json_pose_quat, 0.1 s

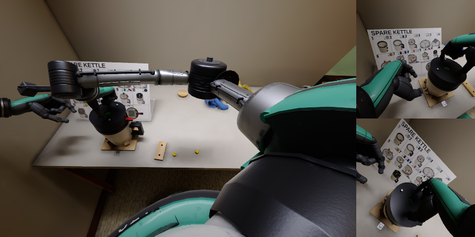R 512 11 208, 0 0 -100, 93 -38 0, 39, tips 15 9 124, 15 84 125, 7 44 74, -10 41 66, -21 39 59. L 573 140 191, -37 -53 -77, -82 57 -1, 20, tips 15 -23 125, 15 -71 125, 6 -43 74, -10 -40 66, -21 -39 60. Base. Head -32 48. Camera 92 -42 566, 52 -35 -78, -53 -85 3
{"right": {"position": [0.512, 0.011, 0.208], "rotation": [0.002, -0.829, -0.559, 0.000], "gripper": 0.039, "thumb": [0.015, 0.009, 0.124], "index": [0.015, 0.084, 0.125], "middle": [0.007, 0.044, 0.074], "ring": [-0.010, 0.041, 0.066], "little": [-0.021, 0.039, 0.059]}, "left": {"position": [0.573, 0.140, 0.191], "rotation": [0.302, 0.432, -0.834, 0.161], "gripper": 0.020, "thumb": [0.015, -0.023, 0.125], "index": [0.015, -0.071, 0.125], "middle": [0.006, -0.043, 0.074], "ring": [-0.010, -0.040, 0.066], "little": [-0.021, -0.039, 0.060]}, "base": [0.000, 0.000, 0.000], "head": [-0.558, 0.839]}

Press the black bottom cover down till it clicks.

{"right": {"rotation": [0.002, -0.829, -0.559, 0.001], "middle": [0.007, 0.043, 0.074], "ring": [-0.010, 0.041, 0.065]}, "left": {"middle": [0.006, -0.044, 0.074], "ring": [-0.010, -0.040, 0.065], "little": [-0.022, -0.039, 0.060]}}
